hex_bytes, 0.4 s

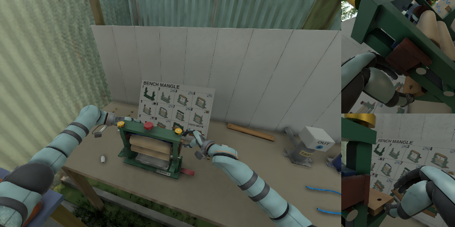R 66 451 418, -67 65 34, 7 -41 91, 35, tips 14 18 104, 18 66 105, 3 66 105. L -174 454 479, 42 90 13, -88 44 -18, 41, tips 13 -13 105, 18 -66 105, 3 -66 105. Base. Camera 578, 0 58 81, 100 -1 0

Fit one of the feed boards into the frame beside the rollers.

8137C68008008008007CD7F57D280A8008008008008008007F18107FE800800800B0D7FF810801800800800800800800800800800
